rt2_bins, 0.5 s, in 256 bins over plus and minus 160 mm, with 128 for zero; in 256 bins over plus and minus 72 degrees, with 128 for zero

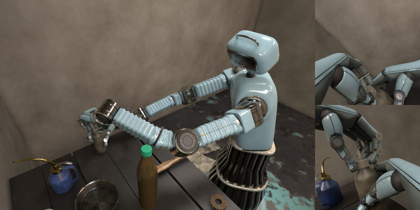R 743 320 63, -3 87 -49, 95 17 25, 48, tips 16 59 128, 25 123 127, 7 125 127, -11 121 122, -27 121 106. L 751 310 138, 0 0 -100, -86 51 0, 29, tips 16 -67 128, 25 -111 128, 6 -113 128, -11 -105 123, -27 -108 106. Camera 322 907 730, 20 -80 -56, -97 -24 1

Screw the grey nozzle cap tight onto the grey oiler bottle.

0 128 129 128 128 128 128 176 128 128 128 128 128 128 128 128 128 128 128 128 128 128 128 127 128 128 128 128 128 167 128 129 128 128 126 128 128 128 128 128 122 128 128 121 128
